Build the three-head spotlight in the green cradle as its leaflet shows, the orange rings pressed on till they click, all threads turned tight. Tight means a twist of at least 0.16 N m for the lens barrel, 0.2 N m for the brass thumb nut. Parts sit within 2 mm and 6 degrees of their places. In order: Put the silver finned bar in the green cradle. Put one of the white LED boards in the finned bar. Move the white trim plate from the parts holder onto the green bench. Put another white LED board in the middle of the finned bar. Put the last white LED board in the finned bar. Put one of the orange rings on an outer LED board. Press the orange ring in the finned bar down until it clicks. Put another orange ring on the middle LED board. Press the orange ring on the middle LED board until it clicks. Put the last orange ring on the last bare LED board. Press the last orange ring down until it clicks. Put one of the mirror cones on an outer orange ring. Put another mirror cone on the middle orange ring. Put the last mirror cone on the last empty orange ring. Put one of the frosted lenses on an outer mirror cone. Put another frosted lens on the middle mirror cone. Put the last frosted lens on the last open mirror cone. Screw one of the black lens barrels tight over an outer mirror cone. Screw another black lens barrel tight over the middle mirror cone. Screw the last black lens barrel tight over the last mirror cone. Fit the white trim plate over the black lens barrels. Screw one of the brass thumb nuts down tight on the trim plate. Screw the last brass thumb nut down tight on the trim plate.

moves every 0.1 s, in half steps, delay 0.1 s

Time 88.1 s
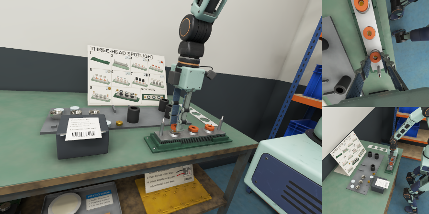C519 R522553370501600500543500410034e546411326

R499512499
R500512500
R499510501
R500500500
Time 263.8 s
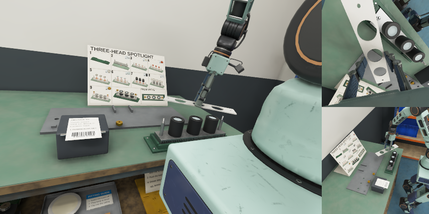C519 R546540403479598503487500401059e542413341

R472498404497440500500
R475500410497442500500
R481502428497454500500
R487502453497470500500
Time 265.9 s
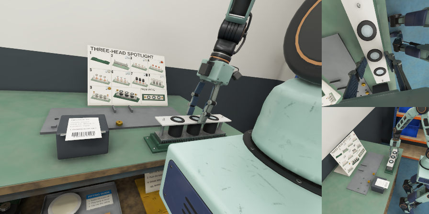C519 R539546379481598491542500409059e544408332

R500510500
R500512500
R500500500
hold
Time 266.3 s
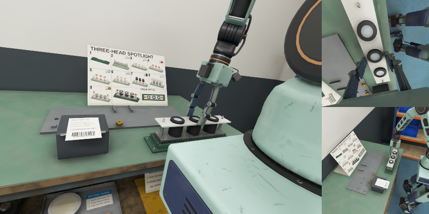C519 R539547379481598491542500409059e544408333

hold
hold
hold
hold
R500500500500500500510
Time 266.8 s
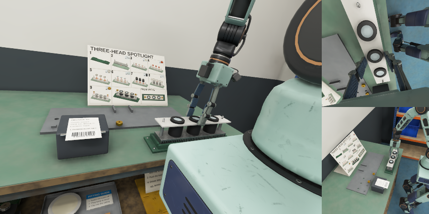C519 R539547379481598491542500409059e544408333

R500500500500500500509
hold
hold
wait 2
R499476499
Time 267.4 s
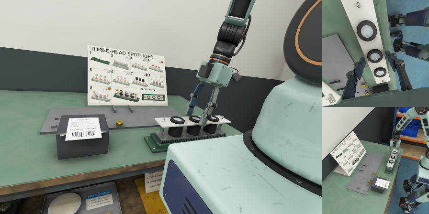C519 R539547379481598491542500409068e544408333

R493456501500494500496
R469462504503472497500
R444480507503450494493
R429492508503438494500
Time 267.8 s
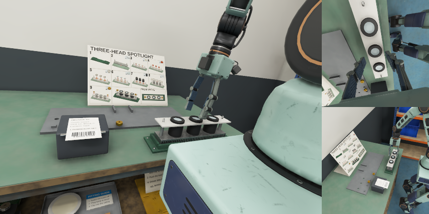C519 R538541379482598491546500411066e543406328

R427500506503434494496
R426502508504434496500
R426500508506434497496
R426500508506434500500
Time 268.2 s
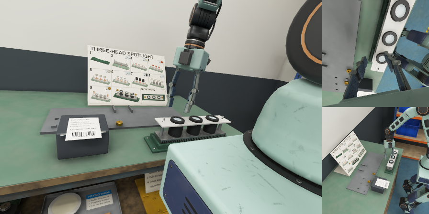C519 R523539380492599487581499442057e536407329

R426500508506434500496
R427500509507436499500
R426500508507434499497
R426500508507434502500
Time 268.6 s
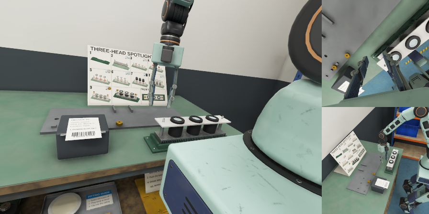C519 R506539382499599489599500489049e530409331

R426500508506436503496
R426500508506436503500
R426502508507434505496
R425508509505434506500
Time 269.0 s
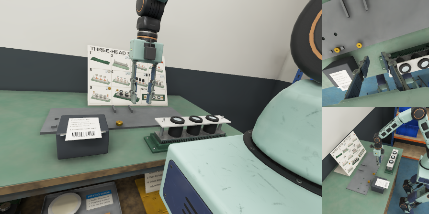C519 R488539383503600495590499544042e524412333

R429518508504438504500
R447544505504454504500
R467566503503472503500
R486568502501486501500
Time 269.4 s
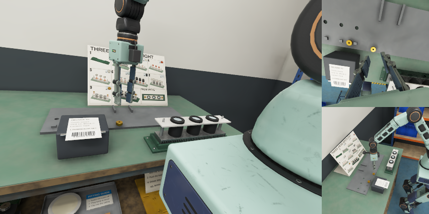C519 R473544385501600499562500579038e519417337

R496556501
R501530499
hold
hold
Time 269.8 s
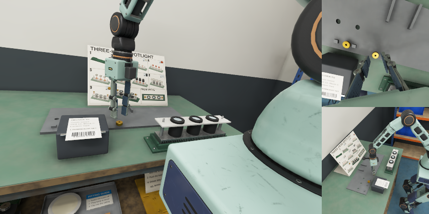C519 R471556385501600500557500582038e514423342

hold
R501514499
R504528496
R503532497
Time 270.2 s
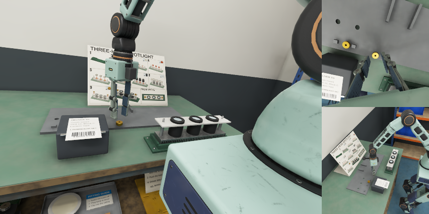C519 R471557385501600500557500582038e514423343

R501528499
R500518500
hold
R500500500500500503500
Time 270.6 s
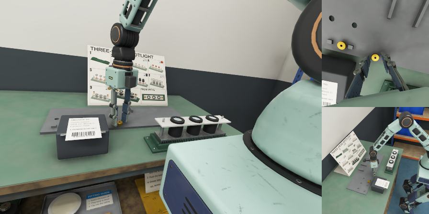C519 R472563384501600500557500582038e512426345

R500498500500500503474
hold
hold
hold
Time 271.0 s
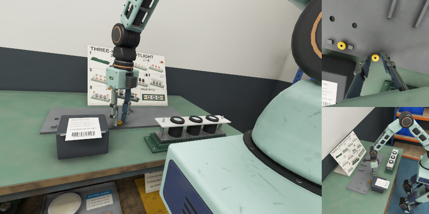C519 R472563384499600500557500582032e513426345

hold
hold
hold
hold
R500478500
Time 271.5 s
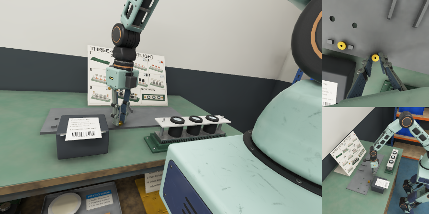C519 R472563384500600500557500582024e513426345

R500450500
R500422500
R506408500499498499500
R525412501499484499500
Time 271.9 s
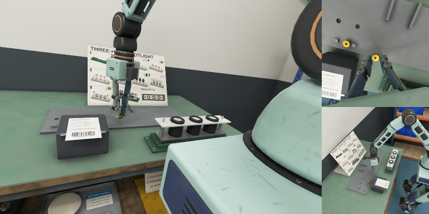C519 R472556384499600500557500582024e517421341

R551430502500466500500
R576462504500450500500
R590486504499440499500
R595498503499438499500
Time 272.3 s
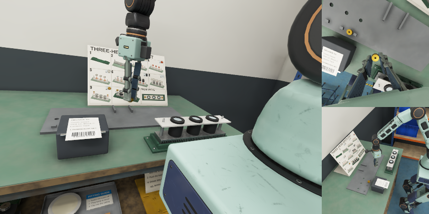C519 R482538385499600501536499593024e528412334

R595500503499436499500
R596500505499436499500
R595500506499438499500
R596498505500436500500
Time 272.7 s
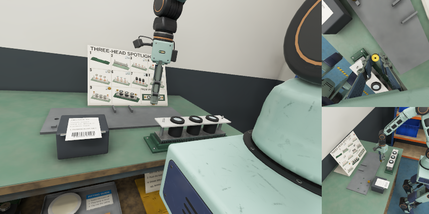C519 R503538386500600500489500599024e540408333

R595498503500436500500
R596498505500436497500
R596500505500436497500
R596498505500436500500
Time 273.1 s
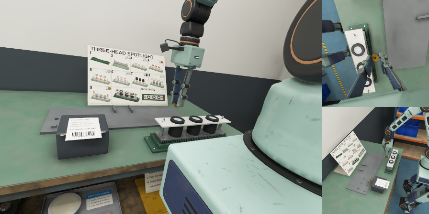C519 R525537387500600500444500583024e551406330

R598498503500436500500
R596498505499436499500
R593500504499436499500
R593500504500436500500
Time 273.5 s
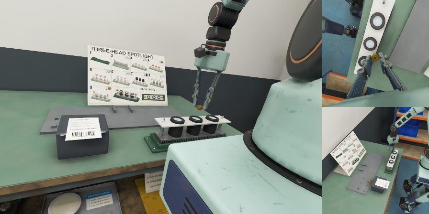C519 R546537388500600500411500546024e561405328

R592500503500438500500
R573500503501450499500e547506492
R551500502501464499500e564512490
R528498501500480500500e554512491
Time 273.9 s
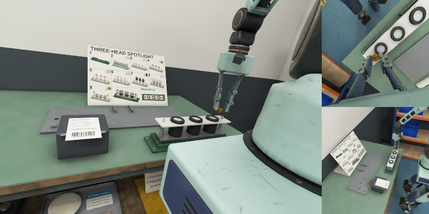C519 R565537390500600500400500504024e571407326

R513498502500492500500e524506497
Re503502500
hold
hold
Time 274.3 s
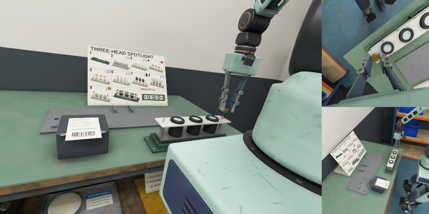C519 R569537390500600500400500494024e578408325

R499502501
R500506506
R501510507e515508511
R501510507e518510511
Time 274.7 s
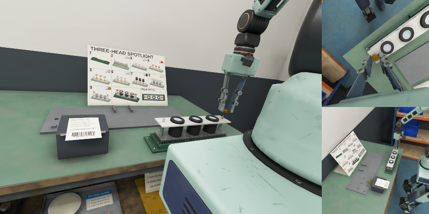C519 R569538391500600500400500494024e578409326

R500508506e514508509
R500508506e511508506
R500510503e510508508
R499512501e510508508
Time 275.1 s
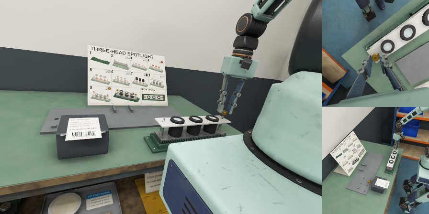C519 R569540392500600500400500495024e582411328

R500512500e511508506
R500512500e510508505
R500512500e510508505
R500510500e510506505
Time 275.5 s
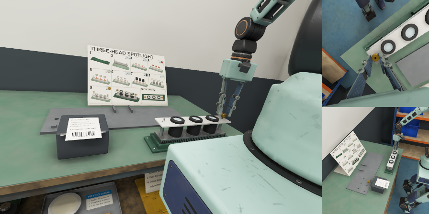C519 R569543392500600500400500494024e584412329

R500510500e510506508
R499514499e511508509
R500500500e499500499
hold
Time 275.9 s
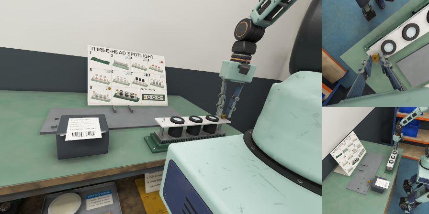C519 R569543392500600501400500495024e586413330

hold
hold
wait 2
R500498500500504500500
R500498500500526500500
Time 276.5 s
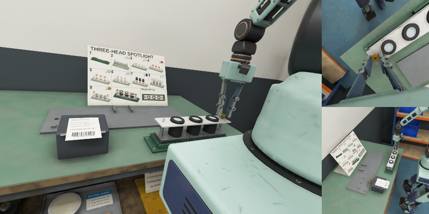C519 R569543392500600500400500494024e585413330

R500498500500552500500
R500498500500572500500
R500498500500584500500
R500498500500590500500
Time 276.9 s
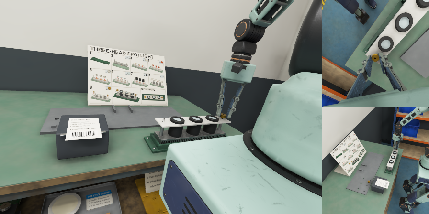C519 R569543392500600500402500522024e582412330

R500498500500590500500
R500498500500590500500
R500498500500592500500
R500498500501590499500
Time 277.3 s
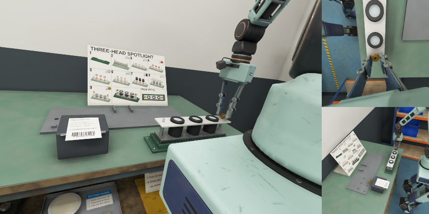C519 R569544392500600500445500583024e575410331

R500498500501590499500
R500498500500590500500
R500498500500590500500
R500498500500590500500
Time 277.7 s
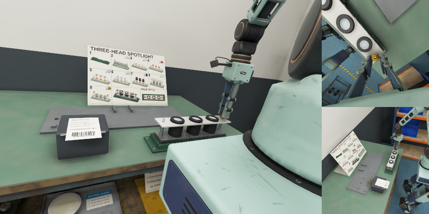C519 R569544392500600500511500599024e570409332

R500498500500590500500
R500498500500590500500
R500498500500590500500
R500498500501592499500
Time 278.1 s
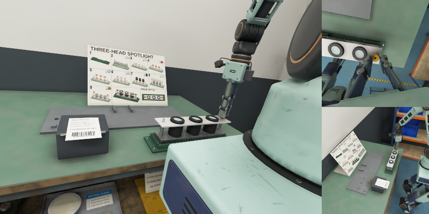C519 R569544392500600500572500570024e565409333

R500498500501590499500
R500498500500590500500
R500498500500590500500
R500498500500590500500
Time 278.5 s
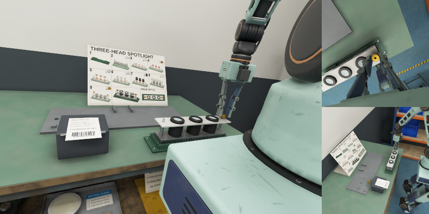C519 R569544392500600500600500508024e560408334

R500498500500590500500
R500498500500590500500
R501498499501590499500
R501498499501590499500
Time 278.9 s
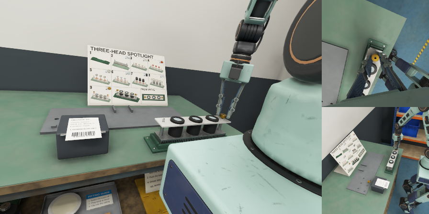C519 R569544392500600500581500442024e556408335

R501498499500592500500
R500498500500590500500
R500498500501590499500
R500498500501592499500
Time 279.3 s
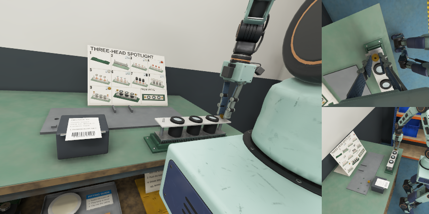C519 R569544392500600500526500404024e551409336

R501498501500590500500
R501498501501590501500
R500498500501590499500
R501498499501590499500
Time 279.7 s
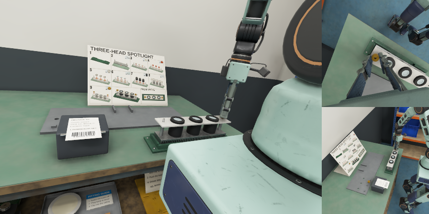C519 R569544392500600500458500409024e546410337

R501498499500590500500
R501498499500592500500
R500498500500590500500
R500498500500590500500
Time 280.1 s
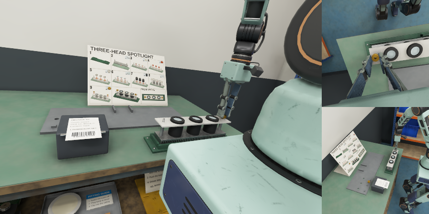C519 R569544392499600501414500449024e540411338

R500498500500588500500
R501498499500582500500
R501498499500568500500
R500498500500542500500
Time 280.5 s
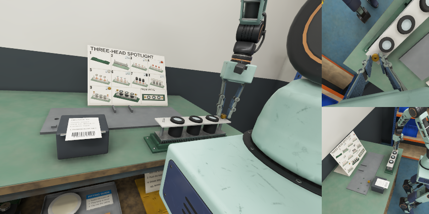C519 R569544392499600501402499521024e534413339

hold
hold
R500498500499498499513
R501498499499492499500
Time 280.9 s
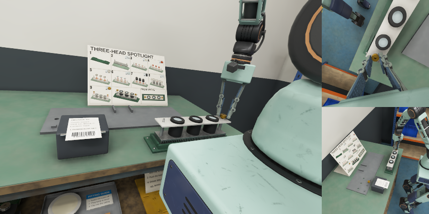C519 R569544392499600501408499539024e532414339

R501500499499468499500
R500502500497442500500
R500500500499418501500
R500500500499400501500
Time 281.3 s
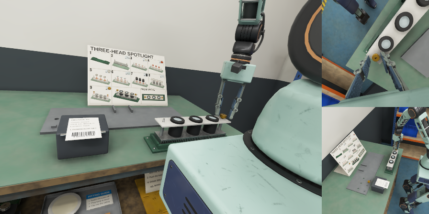C519 R569544392501600500403501523037e534413339

R500500497500394500500
R499500501500392500500
R500500500499394501500
R500500500499392501500
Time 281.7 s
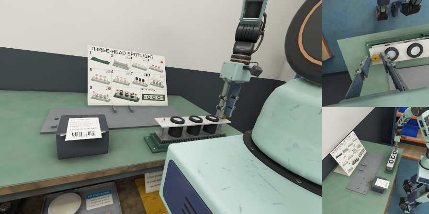C519 R569544392501600500419500441037e541411338

R500500500499392501500
R500500500500392503500
R500500500501392501500
R501500499500394500500
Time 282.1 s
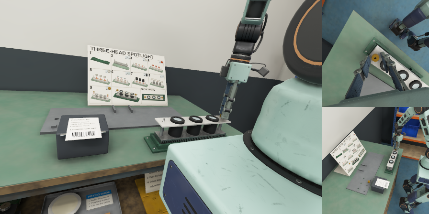C519 R569544392500600500488500401037e547410337

R500500500499392501500
R500500503499390501500
R500500500500392500500
R499498499500394500500
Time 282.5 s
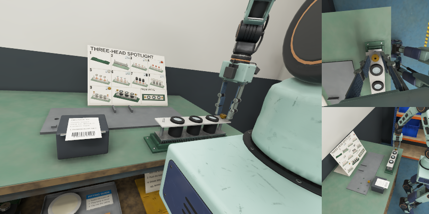C519 R569544392500600500557500418037e553409336

R500500500499392501500
R500500500499392501500
R500500500499392501500
R500500500500394500500
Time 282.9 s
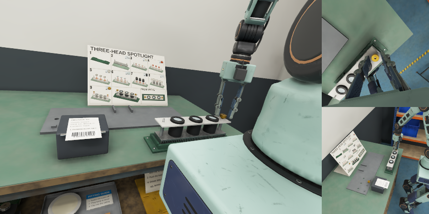C519 R569544392500600500600500497037e558409334

R500500500500392500500
R500500500499392501500
R501500499499392501500
R500502500500390503500
